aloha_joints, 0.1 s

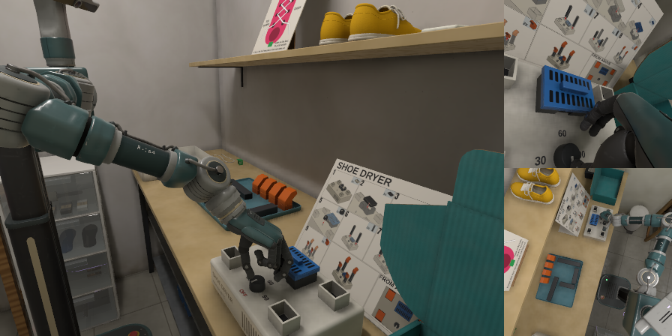R joints 75 105 -104 106 43 -39 60, 358 -584 116, -5 -12 -99, 84 -54 2, 38, tips 15 20 124, 24 73 126, 6 73 125, -10 40 66, -22 39 60. Torso joints 750. Base. Camera 93 -1032 497, 45 84 -30, 88 -48 -1
[1.309, 1.838, -1.815, 1.849, 0.745, -0.685, 1.049, 0.39, 0.015, 0.020, 0.124, 0.024, 0.073, 0.126, 0.006, 0.073, 0.125, -0.010, 0.040, 0.066, -0.022, 0.039, 0.060, 0.750, 0.000, 0.000, 0.000]

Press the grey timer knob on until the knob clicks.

[1.317, 1.833, -1.816, 1.842, 0.756, -0.710, 1.110, 0.39, 0.015, 0.021, 0.124, 0.024, 0.073, 0.126, 0.006, 0.074, 0.125, -0.010, 0.040, 0.066, -0.021, 0.039, 0.060, 0.750, 0.000, 0.000, 0.000]
